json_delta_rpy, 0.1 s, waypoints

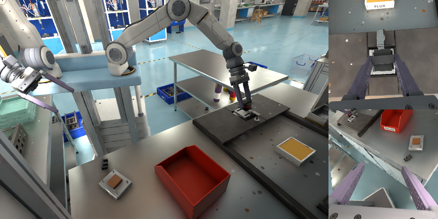R 565 -7 240, 16 77 -61, 78 -48 -40, 80. L 534 734 100, 47 19 -86, 38 -93 0, 43. Camera 1108 290 521, -82 9 -57, 15 99 -5

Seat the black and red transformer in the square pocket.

{"left": {"position": {"x": -1.8, "y": 5.7, "z": -6.2}, "rotation": {"roll": -0.1, "pitch": 0.3, "yaw": -1.9}, "grip": 0.42}}
